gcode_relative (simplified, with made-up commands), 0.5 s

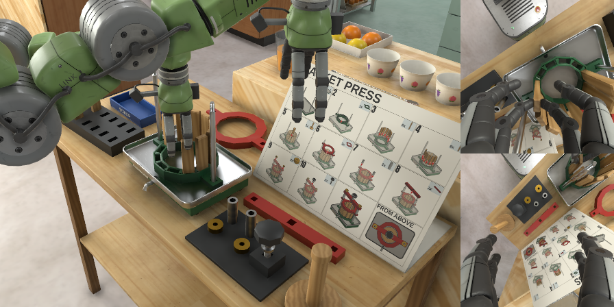R 569 -331 344, 0 1 -100, 64 77 1, 126, tips 18 -74 147, 18 74 147, -18 74 147, -18 -74 147. L 488 -74 148, 0 -1 -100, 53 85 -1, 53, tips 18 34 147, 18 -34 147, -18 -11 148, -18 11 148. Base. Camera -6 -782 728, 55 60 -58, 74 -67 1

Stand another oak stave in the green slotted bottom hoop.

T2 G91 G1 X0.0 Y0.0 Z0.0 A0.0 B0.0 C0.0 S53.1
T2 M100 (middle) 0.0 -25.0 6.7
T2 M100 (ring) 0.0 25.0 6.6
